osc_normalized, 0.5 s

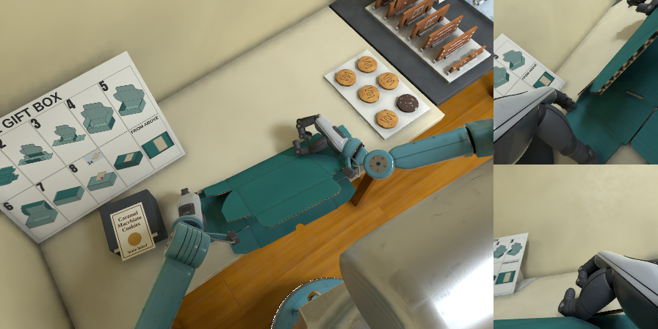R 506 -87 49, 47 77 -44, 86 -29 42, 0, tips 23 29 105, 20 35 72, 6 44 74. L 440 209 16, 2 0 -100, -98 18 -2, 91, tips 14 6 124, 21 -99 125, 4 -101 125. Base. Camera 130 179 900, 39 -14 -91, -47 -88 -6

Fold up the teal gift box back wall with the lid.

[0.000, 0.000, 0.000, 0.000, 0.000, 0.000, 0.94, 0.000, 0.000, 0.000, 0.000, 0.000, 0.000, 0.000, 0.000, 0.000, 0.000, 0.000, 0.000, 0.000, 0.000, 0.000, -0.88, 0.007, 0.003, -0.004, 0.000, 0.000, 0.000, -0.006, 0.015, -0.002, 0.000, 0.000, 0.000]
